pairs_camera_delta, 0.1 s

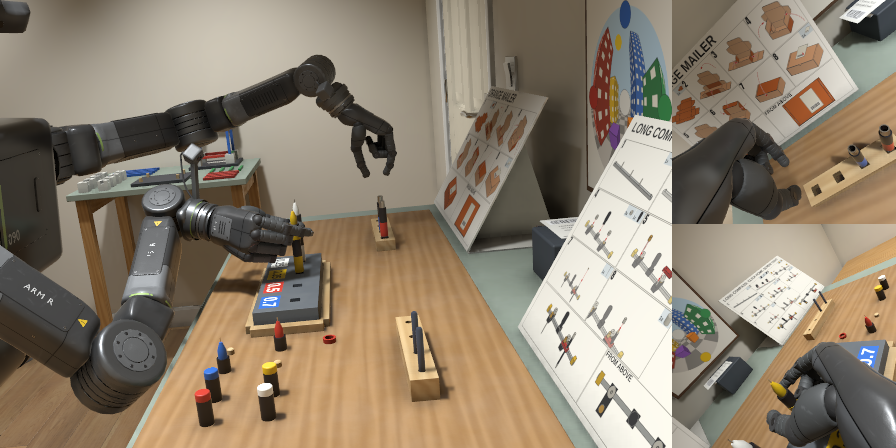R -56 8 1067, 94 11 34, 31 20 -93, 14, tips 15 26 124, 15 67 126, 6 43 75, -10 40 66, -21 39 59. L 81 -109 1366, 9 97 24, -100 9 2, 13, tips 15 -27 125, 15 -67 125, 6 -43 74, -10 -40 66, -21 -39 60. Base. Camera 371, -10 -97 -24

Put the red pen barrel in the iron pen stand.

R: position x=-1 y=-16 z=-4 grip=-4 thumb thumb_x=+0 thumb_y=+4 thumb_z=+0 index index_x=+0 index_y=-3 index_z=+0 middle middle_x=+0 middle_y=+0 middle_z=+0 ring ring_x=+0 ring_y=+0 ring_z=+0 little little_x=+0 little_y=+0 little_z=+0 | L: position x=+0 y=+5 z=-13 grip=-1 thumb thumb_x=+0 thumb_y=+0 thumb_z=+0 index index_x=+0 index_y=+0 index_z=+0 middle middle_x=+0 middle_y=+0 middle_z=+0 ring ring_x=+0 ring_y=+0 ring_z=+0 little little_x=+0 little_y=+0 little_z=-1 | base forward=+0 left=+0 turn_left=+0.0
